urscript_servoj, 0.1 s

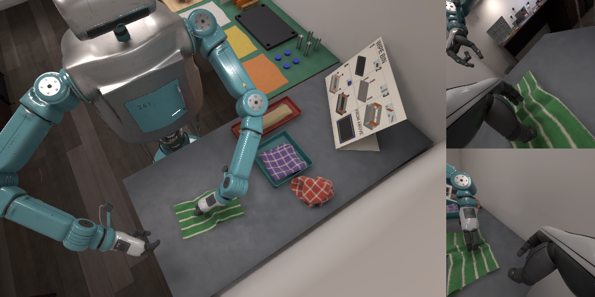R joints 73 66 -90 100 99 -26 5, 498 -237 922, -9 42 -90, 92 38 9, 17, tips 15 24 124, 15 69 125, 7 43 74. L joints 67 12 -88 59 102 -51 -64, 481 -15 802, 0 -1 -100, 13 99 -1, 59, tips 15 -11 124, 21 -85 125, 4 -86 125. Torso joints 334. Base. Camera 719 -42 1781, -40 19 -90, 52 86 -5
servoj([1.2788, 1.1472, -1.5636, 1.7439, 1.7321, -0.4561, 0.0930]) # right
rq_move(210) # right
set_thumb([0.015, 0.024, 0.124]) # right
set_index([0.015, 0.069, 0.125]) # right
set_middle([0.007, 0.043, 0.074]) # right
servoj([1.1760, 0.2041, -1.5391, 1.0319, 1.7889, -0.8826, -1.1190]) # left
rq_move(97) # left
set_thumb([0.015, -0.011, 0.124]) # left
set_index([0.021, -0.085, 0.125]) # left
set_middle([0.004, -0.086, 0.125]) # left
set_torso([0.334])
set_base([0.000, 0.000, 0.0000])

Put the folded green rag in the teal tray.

servoj([1.2785, 1.1472, -1.5633, 1.7433, 1.7332, -0.4561, 0.0917]) # right
set_thumb([0.016, 0.024, 0.124]) # right
set_index([0.015, 0.070, 0.125]) # right
servoj([1.1675, 0.1961, -1.5371, 1.0141, 1.7891, -0.8804, -1.1318]) # left
set_thumb([0.015, -0.009, 0.124]) # left
set_index([0.021, -0.084, 0.125]) # left
set_middle([0.004, -0.084, 0.125]) # left
set_base([0.000, 0.000, -0.0001])
